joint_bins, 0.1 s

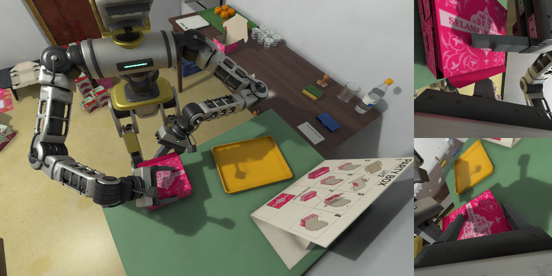R joints 53 24 -49 87 94 -74 -26, 471 16 922, -9 79 -61, 92 -16 -35, 88. L joints 61 43 -73 128 67 -54 79, 362 -9 922, 19 -70 -69, -11 -71 69, 0. Torso joints 377. Base. Camera 735 -4 1570, -51 25 -82, 34 94 7

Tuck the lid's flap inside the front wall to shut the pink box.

128 128 128 128 127 128 125 204 131 129 125 134 125 128 134 0 128 128 128 128
